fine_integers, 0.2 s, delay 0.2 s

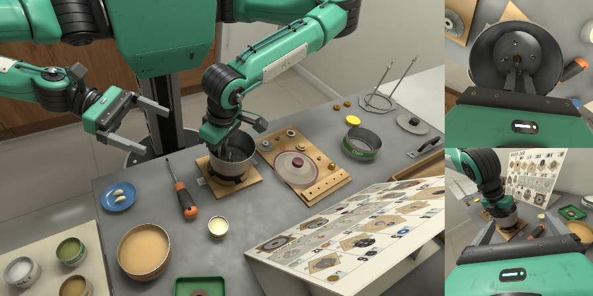R 507 -168 183, 63 73 -26, 76 -65 0, 110. L 538 -19 63, -1 0 -100, 46 -89 0, 15. Base. Camera 906 -230 550, -58 35 -74, 46 89 6
50729,-16789,18275,-19614,-8978,-15038,11000,53822,-1858,6319,-30497,-7410,83,1473,0,0,0

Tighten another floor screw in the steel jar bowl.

50723,-16790,18279,-19615,-8980,-15036,11000,53899,-1726,7520,-29021,-11920,-30,1473,-4,-1,0
